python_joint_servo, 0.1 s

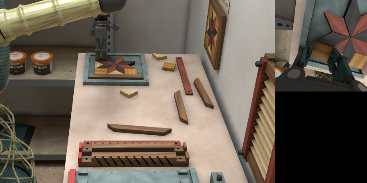R joints 106 2 66 101 103 65 -81, 583 237 53, 0 0 -100, -9 -100 0, 54. Torso joints 585. Base. Camera 407 -1704 1005, 16 85 -51, 99 -16 4
arm.servo_j([1.852, 0.027, 1.156, 1.768, 1.793, 1.127, -1.417])
arm.gripper.move(0.054)
torso.move(0.585)
base.move(0.000, 0.000, 0.000)

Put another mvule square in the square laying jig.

arm.servo_j([1.847, 0.028, 1.150, 1.769, 1.786, 1.122, -1.416])
arm.gripper.move(0.050)
